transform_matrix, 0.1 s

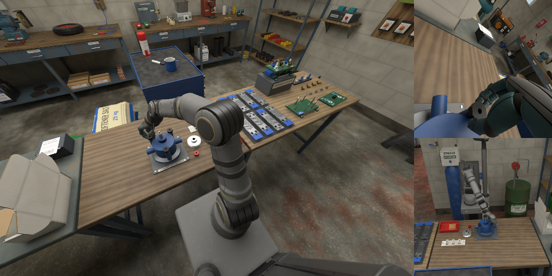R 526 185 129, -1 -1 -100, 69 73 -2, 23, tips 12 20 104, 20 56 105, 5 56 105. Base. Camera 8 125 659, 56 -28 -78, -45 -89 0
matrix: -0.726 0.688 -0.012 0.526 0.688 0.726 -0.014 0.185 -0.001 -0.018 -1.000 0.129; gripper: 0.023; thumb: 0.012 0.020 0.104; index: 0.020 0.056 0.105; middle: 0.005 0.056 0.105
base: 0.000 0.000 0.000

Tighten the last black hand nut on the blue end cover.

matrix: -0.301 0.954 -0.005 0.526 0.954 0.301 -0.007 0.185 -0.005 -0.007 -1.000 0.129; gripper: 0.008; thumb: 0.015 0.034 0.101; index: 0.019 0.049 0.103; middle: 0.005 0.048 0.102
